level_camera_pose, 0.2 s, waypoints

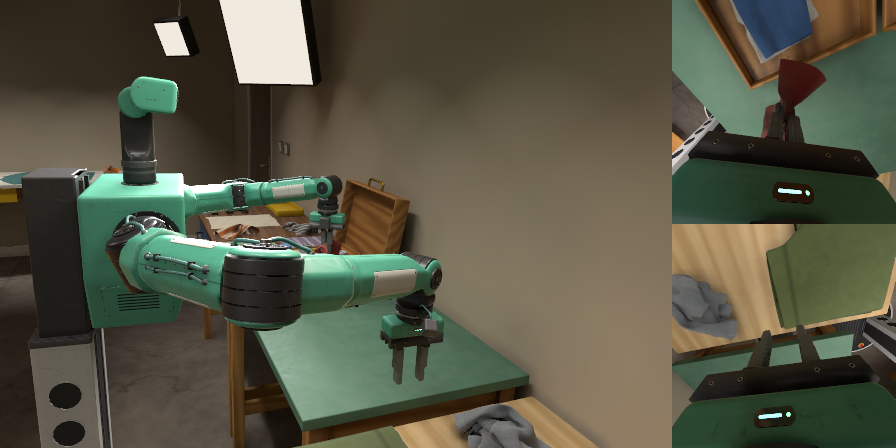R 158 508 872, 0 100 0, -95 0 -32, 36. L -16 467 1578, 0 100 -1, 97 0 -22, 4. Base. Camera 648, 1 24 97, 100 -3 0
R539627468500600500405500468036 L496617644500600499597500478004 B500500500

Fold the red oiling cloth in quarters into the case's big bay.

R540627468 L498617654499600500599500487002
